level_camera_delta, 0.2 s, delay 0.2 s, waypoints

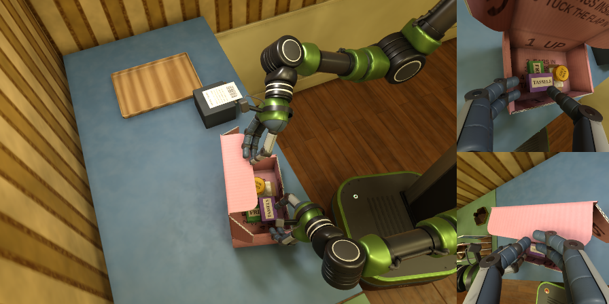R 36 681 401, -40 79 -47, -30 37 88, 4, tips 0 -12 146, 12 8 145, -12 11 147. L 101 817 293, -46 81 36, 9 -36 93, 43, tips 0 31 145, 12 -30 147, -12 -27 146. Base. Camera 921, -3 86 52, 100 3 0

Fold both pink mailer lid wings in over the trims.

R498533500499500508502t500501500i500505502 L500504500499499500505t500500500i500499500m500489502 B500499500
